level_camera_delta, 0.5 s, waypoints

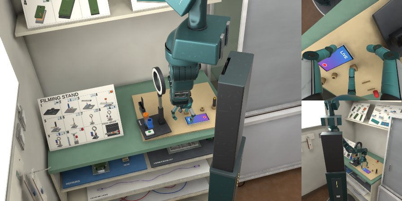R 103 1314 1434, 0 100 0, -67 0 74, 87, tips 0 -52 153, 45 26 153, -45 26 153. Base. Camera 1375, -4 64 77, 100 7 0

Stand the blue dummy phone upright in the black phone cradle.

R503535500500500500501t500500500i501500500m500500500 B500500500
